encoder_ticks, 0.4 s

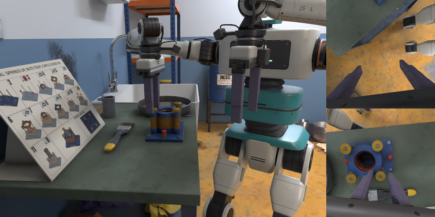R joints 105 54 -90 108 -78 99 -52, 427 -252 105, 0 0 -100, 96 28 0, 42. L joints 106 22 -86 92 106 -99 -19, 443 66 144, 0 0 -100, -100 1 0, 106. Torso joints 301. Base. Camera 1063 267 331, -77 -58 -27, -59 80 -2
3239,2667,1022,3277,1161,3170,1457,42,3256,2302,1069,3098,3250,919,1837,106,301,0,0,2048

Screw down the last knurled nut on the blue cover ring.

3239,2667,1023,3277,1161,3170,1458,2,3256,2302,1069,3098,3250,919,1837,106,301,0,0,2048
